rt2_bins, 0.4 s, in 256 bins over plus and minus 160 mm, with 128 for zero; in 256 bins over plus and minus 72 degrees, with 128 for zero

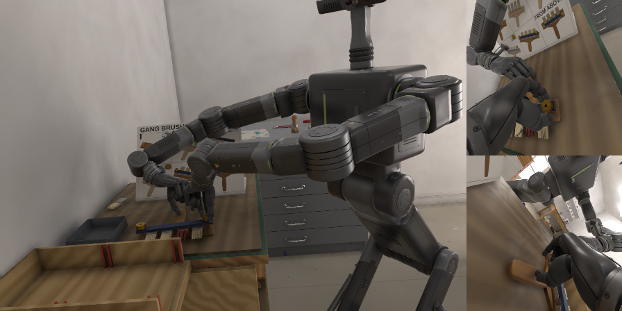R 461 -309 45, 1 47 -88, -72 61 32, 20, tips 14 22 123, 15 71 125, 6 43 74, -10 40 66, -21 39 60. L 446 -180 65, 0 1 -100, 14 99 1, 33, tips 15 -23 124, 24 -71 125, 6 -71 125, -10 -40 66, -21 -39 59. Base. Camera 822 660 473, -48 -84 -25, -85 52 -10

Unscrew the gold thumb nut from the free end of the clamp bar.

0 128 128 128 128 128 128 178 129 128 129 128 128 128 128 128 128 128 128 128 128 128 128 127 127 128 127 128 99 168 128 128 128 128 128 128 128 128 128 128 128 128 128 128 128 128 128 128
